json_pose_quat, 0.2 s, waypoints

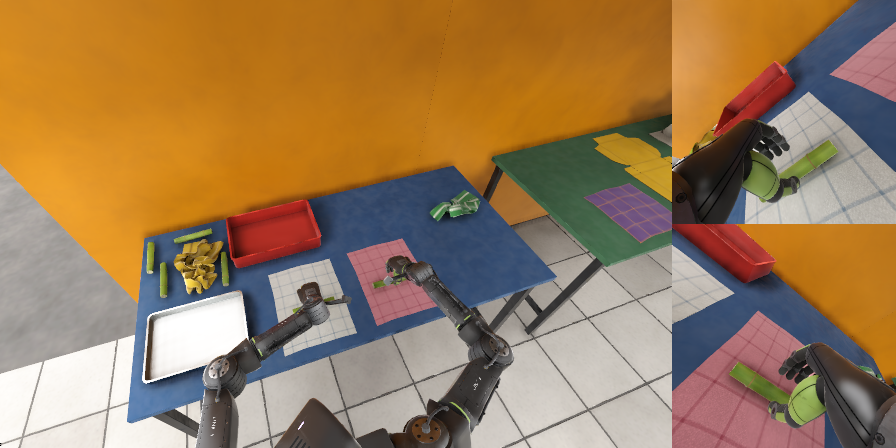R 587 -433 847, 9 2 -100, 100 -2 9, 42, tips 15 18 124, 21 75 126, 4 75 125, -13 75 121, -28 78 109. L 584 -118 852, 15 -1 -99, -99 4 -15, 40, tips 15 -20 125, 21 -75 126, 4 -74 126, -13 -74 122, -28 -76 109. Base. Camera 11 -23 1909, 64 -20 -74, -32 -95 -2
{"right": {"position": [0.587, -0.433, 0.847], "rotation": [0.024, 0.712, 0.701, 0.037], "gripper": 0.042, "thumb": [0.015, 0.018, 0.124], "index": [0.021, 0.075, 0.126], "middle": [0.004, 0.075, 0.125], "ring": [-0.013, 0.075, 0.121], "little": [-0.028, 0.078, 0.109]}, "left": {"position": [0.584, -0.118, 0.852], "rotation": [0.051, -0.690, 0.720, -0.055], "gripper": 0.040, "thumb": [0.015, -0.020, 0.125], "index": [0.021, -0.075, 0.126], "middle": [0.004, -0.074, 0.126], "ring": [-0.013, -0.074, 0.122], "little": [-0.028, -0.076, 0.109]}, "base": [0.000, 0.000, 0.000]}

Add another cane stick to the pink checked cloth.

{"right": {"position": [0.586, -0.430, 0.879], "rotation": [0.023, 0.690, 0.722, 0.032], "thumb": [0.015, 0.017, 0.124]}, "left": {"position": [0.581, -0.108, 0.893], "rotation": [0.055, -0.693, 0.717, -0.057], "index": [0.021, -0.074, 0.126], "middle": [0.004, -0.075, 0.126]}}
